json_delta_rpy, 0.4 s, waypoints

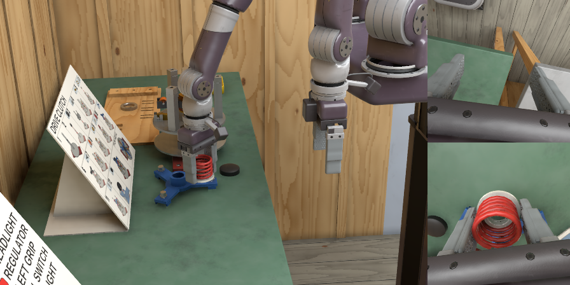R 458 32 78, -2 -1 -100, 73 68 -2, 59. L 230 331 250, 0 0 -100, 0 100 0, 94. Base. Camera 537 1544 856, -7 -90 -42, -100 9 -3

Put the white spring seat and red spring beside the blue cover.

{"right": {"position": {"x": -0.7, "y": 19.0, "z": -62.3}, "rotation": {"roll": 0.6, "pitch": -0.2, "yaw": 2.0}, "grip": 0.52}, "left": {"position": {"x": 0.0, "y": -0.3, "z": 0.0}}}
